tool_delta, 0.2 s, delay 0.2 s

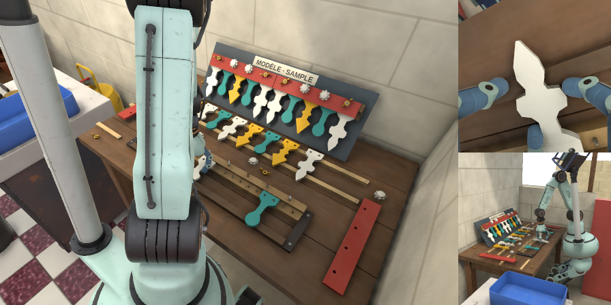R -125 641 538, -3 99 -15, 0 15 99, 63, tips 0 -39 146, 34 21 146, -34 20 146. Base. Camera 676, -1 71 70, 100 2 0

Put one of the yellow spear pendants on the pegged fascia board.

R501496466500500500500t500499500i500499500m500499500 B500500500
